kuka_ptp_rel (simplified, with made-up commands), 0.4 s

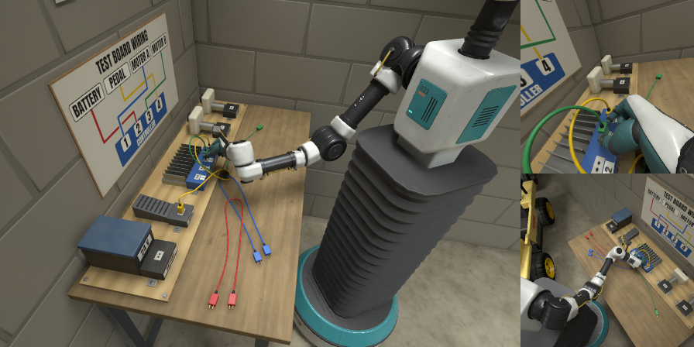R joints 29 0 58 -59 -77 148, 580 -387 84, 64 -40 -66, -53 -85 1, 7, tips 16 32 125, 15 62 126, 7 45 64, -10 43 57, -22 42 52. Torso joints 427. Base. Camera 733 465 782, -30 -67 -68, -93 36 6

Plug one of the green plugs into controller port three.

PTP_REL {A1 0.02, A2 -0.34, A3 -0.44, A4 -0.39, A5 0.06, A6 0.46}
GRIP(0.0)
SET_thumb({thumb_x -0.3, thumb_y 2.8, thumb_z -1.3})
SET_index({index_x 1.1, index_y -2.4, index_z -0.5})
